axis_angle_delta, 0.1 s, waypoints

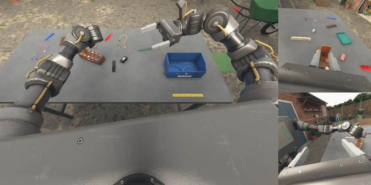R 481 -105 1171, -20 97 -10, 98 20 2, 110. L 763 298 984, 48 67 -57, 80 -59 -2, 26. Base. Camera 112 -9 1423, 44 -7 -90, -15 -99 0

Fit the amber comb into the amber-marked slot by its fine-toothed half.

right position: 0.0 0.1 0.0
left position: 0.0 0.0 -0.4; rotation: -0.25 0.17 -0.95 1.2; gripper: 0.0
base: 0.0 0.0 0.0
